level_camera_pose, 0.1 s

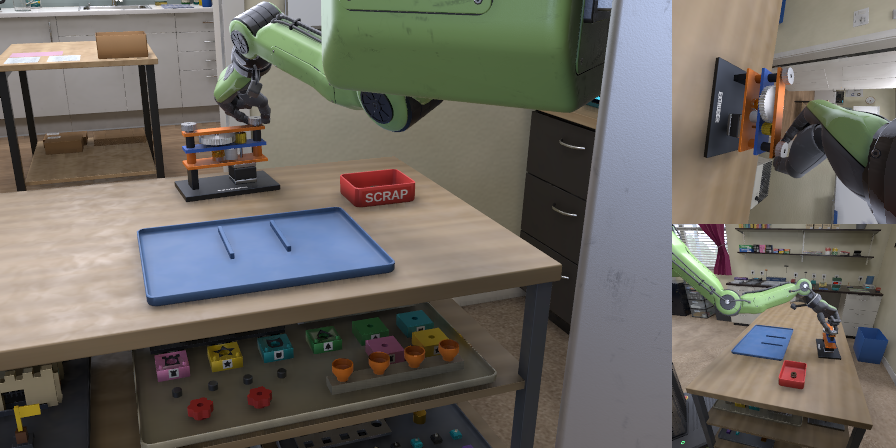R -143 261 1215, 36 72 59, -91 12 40, 10, tips 15 30 123, 15 67 125, 7 43 71, -10 40 63. Base. Camera 1245, 0 36 93, 100 1 0
R464565554536572559409512540010t500500500i500500500m500500500r500500500 B500500500

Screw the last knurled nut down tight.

R464565553536572559409512541000t501511497i503485496m500500497r500500498
